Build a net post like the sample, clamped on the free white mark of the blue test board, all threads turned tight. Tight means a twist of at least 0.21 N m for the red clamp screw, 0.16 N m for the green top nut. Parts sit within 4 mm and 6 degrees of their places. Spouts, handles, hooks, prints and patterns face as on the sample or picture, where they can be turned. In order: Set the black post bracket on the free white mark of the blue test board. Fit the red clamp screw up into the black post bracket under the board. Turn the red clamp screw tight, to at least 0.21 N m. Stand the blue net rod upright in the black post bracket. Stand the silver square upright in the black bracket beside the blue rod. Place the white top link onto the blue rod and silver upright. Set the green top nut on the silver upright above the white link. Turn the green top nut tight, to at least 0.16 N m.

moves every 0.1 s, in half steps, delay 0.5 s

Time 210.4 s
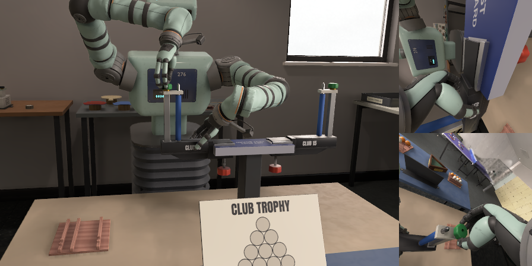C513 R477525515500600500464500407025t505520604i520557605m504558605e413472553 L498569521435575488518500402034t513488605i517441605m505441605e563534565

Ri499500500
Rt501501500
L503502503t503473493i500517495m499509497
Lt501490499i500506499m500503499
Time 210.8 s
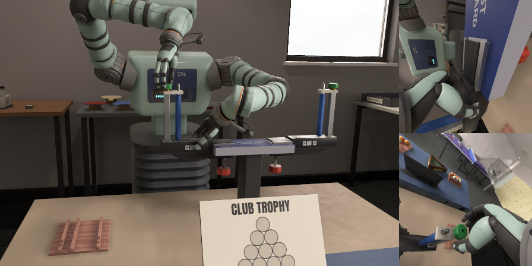C513 R477525515500600500464500407043t511511604i519567605m504567605e413472553 L498569521435575488518500402034t513488605i517441605m505441605e563534565

Lt500501500i500499500m500499500
R499502502 Lt500501500i500499500m501499500
Lt500501500i500498500m501498500
Lt501501500i500498500m500498500
L501500504t501504500i500494500m500495500
R499494504 L502494505i500493500m499493500
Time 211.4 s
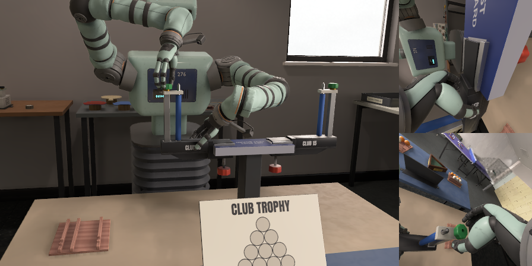C513 R477525515500600500464500407043t512512604i518567605m504567605e413472553 L498569521434575488518500402036t513489605i517441606m504440605e563534565

R499486504 L507484505t500501500
R499474504 L513472507t500498500
R497462501499500497500 L520460509
R494450500 L524446515
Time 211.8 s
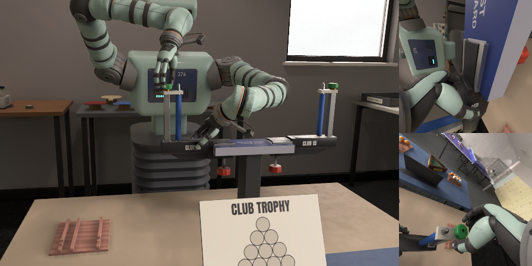C513 R478525515500600500464500407043t512512604i518567605m504567605e413472553 L498569521435575488518500402041t513491605i517438606m505438605e564534566

R487442500 L523436519t499499500
R482444498 L519438524
R480452495 L513444528
R484466497 L507460524
